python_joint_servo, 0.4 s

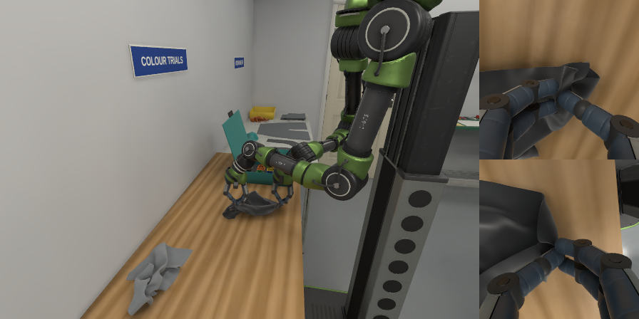R joints -50 -23 113 -36 -71 -114, 300 -58 919, 0 0 -100, -98 18 0, 0, tips 0 -4 146, 12 5 146, -12 5 147. L joints -32 2 94 -26 -65 -137, 483 16 940, 0 0 -100, 99 11 0, 0, tips 0 8 142, 12 -9 144, -12 -7 144. Torso joints 799. Base. Camera 290 879 1494, 19 -90 -38, -98 -20 0
right.servo_j([-0.867, -0.403, 1.973, -0.629, -1.242, -1.984])
right.gripper.move(0.000)
right.move_thumb(0.000, -0.004, 0.146)
right.move_index(0.012, 0.005, 0.146)
right.move_middle(-0.012, 0.005, 0.147)
left.servo_j([-0.565, 0.031, 1.640, -0.452, -1.133, -2.387])
left.gripper.move(0.000)
left.move_thumb(0.000, 0.008, 0.142)
left.move_index(0.012, -0.009, 0.144)
left.move_middle(-0.012, -0.007, 0.144)
torso.move(0.799)
base.move(0.000, 0.000, 0.000)

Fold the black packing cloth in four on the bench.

right.servo_j([-0.807, -0.384, 2.132, -0.593, -1.366, -2.124])
right.move_thumb(0.000, 0.019, 0.132)
right.move_index(0.012, -0.012, 0.138)
right.move_middle(-0.012, -0.013, 0.138)
left.servo_j([-0.540, 0.039, 1.755, -0.498, -1.303, -2.325])
left.move_thumb(0.000, -0.005, 0.135)
left.move_index(0.012, 0.002, 0.139)
left.move_middle(-0.012, 0.004, 0.140)
